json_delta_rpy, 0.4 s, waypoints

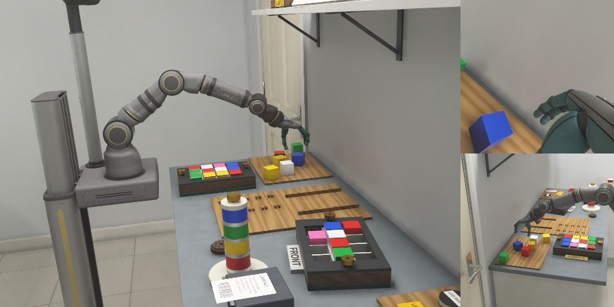R 697 -43 1011, 17 3 -99, 98 -8 17, 62, tips 12 2 105, 18 76 105, 3 76 105. Base. Camera 236 -1700 1493, 12 95 -28, 99 -15 -7

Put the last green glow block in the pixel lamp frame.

{"arm": {"position": {"x": 52.7, "y": 168.3, "z": -17.1}, "rotation": {"roll": 10.7, "pitch": -5.4, "yaw": 4.2}, "grip": 0.77, "thumb": {"thumb_x": 0.0, "thumb_y": -0.1, "thumb_z": 0.0}, "index": {"index_x": 0.0, "index_y": 0.2, "index_z": 0.0}, "middle": {"middle_x": 0.0, "middle_y": 0.2, "middle_z": 0.0}}, "base": {"forward": 0.0, "left": 0.1, "turn_left": 0.0}}
